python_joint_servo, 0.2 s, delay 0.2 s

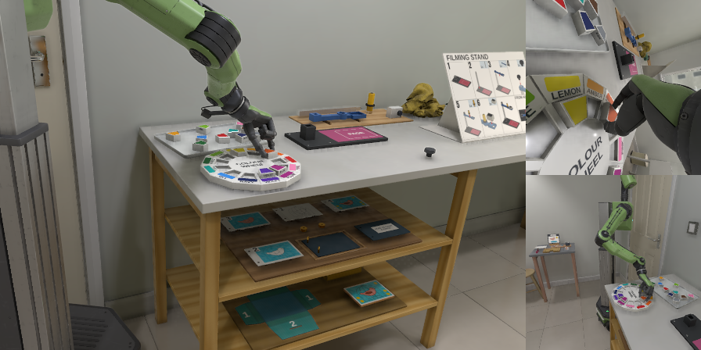R joints -35 62 101 -60 58, 290 -576 41, -24 -47 -85, 88 -47 1, 18, tips 15 24 124, 15 69 126, 7 45 63, -10 43 56. Torso joints 753. Base. Camera -992 -649 488, 92 6 -38, 9 -99 6
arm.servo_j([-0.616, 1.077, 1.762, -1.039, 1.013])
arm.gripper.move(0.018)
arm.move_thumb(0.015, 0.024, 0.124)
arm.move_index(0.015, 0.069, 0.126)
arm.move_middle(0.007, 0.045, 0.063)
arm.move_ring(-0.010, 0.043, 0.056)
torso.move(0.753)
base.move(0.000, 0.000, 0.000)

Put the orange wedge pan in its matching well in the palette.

arm.servo_j([-0.614, 1.074, 1.755, -1.026, 1.013])
arm.gripper.move(0.024)
arm.move_thumb(0.015, 0.019, 0.124)
arm.move_index(0.014, 0.073, 0.125)
arm.move_ring(-0.010, 0.044, 0.055)
